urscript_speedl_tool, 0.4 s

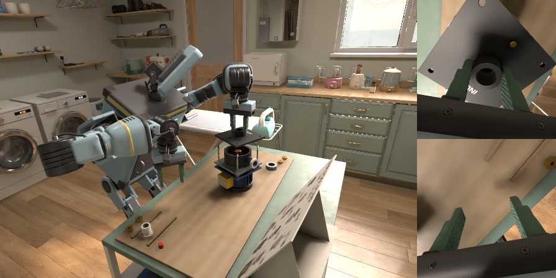R -155 494 789, 0 100 0, -94 0 -34, 63. L 103 368 928, 0 100 2, -87 0 49, 38. Base. Camera 633, -2 39 92, 100 5 0

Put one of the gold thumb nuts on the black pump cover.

speedl(in_tool([0.028, 0.225, 0.126, 0.00, -0.01, 0.13]), a=5) # right
rq_move(142) # right
speedl(in_tool([0.052, -0.010, 0.057, 0.00, 0.00, -0.24]), a=5) # left
rq_move(192) # left
set_base([0.000, 0.000, 0.000])
